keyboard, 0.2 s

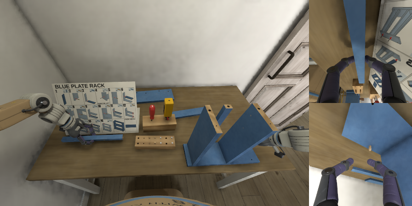R 446 588 293, -18 86 48, -87 9 -49, 34, tips 0 -26 146, 0 25 146. L -333 629 309, 34 94 1, -3 0 100, 18, tips 0 16 145, 0 -19 146. Base. Camera 674, 0 75 66, 100 0 0

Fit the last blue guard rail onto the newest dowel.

L> s1 x15
